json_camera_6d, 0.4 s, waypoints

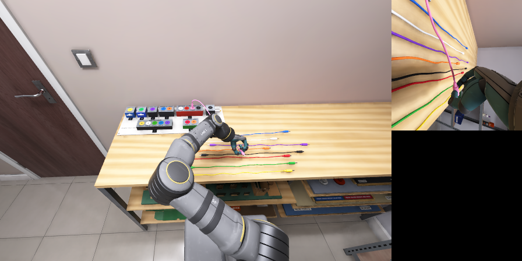R 209 105 707, 32 92 22, 86 -38 36, 1, tips 15 31 90, 15 51 92, 6 37 55. Base. Camera 644, 0 -68 -73
{"arm": {"position": [0.209, 0.105, 0.707], "rotation": [-0.409, -0.073, 0.909, 0.856, -0.376, 0.355], "gripper": 0.001, "thumb": [0.015, 0.031, 0.090], "index": [0.015, 0.051, 0.092], "middle": [0.006, 0.037, 0.055]}, "base": [0.000, 0.000, 0.000]}

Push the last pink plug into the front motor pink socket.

{"arm": {"position": [0.203, 0.069, 0.696], "rotation": [-0.469, -0.151, 0.870, 0.836, -0.393, 0.382], "gripper": 0.001, "thumb": [0.015, 0.033, 0.089], "index": [0.016, 0.050, 0.091], "middle": [0.006, 0.037, 0.056]}, "base": [0.000, 0.000, 0.000]}
